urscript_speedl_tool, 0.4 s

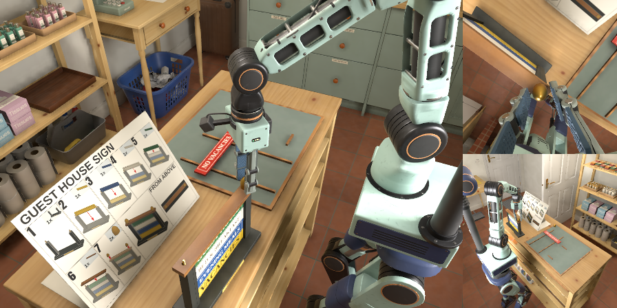R 25 640 637, 0 100 0, -37 0 93, 37. Base. Camera 860, -1 66 75, 100 1 0

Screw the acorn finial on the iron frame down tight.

speedl(in_tool([0.001, 0.000, 0.002, 0.00, 0.00, -1.07]), a=5)
rq_move(186)
set_base([0.000, 0.000, 0.000])
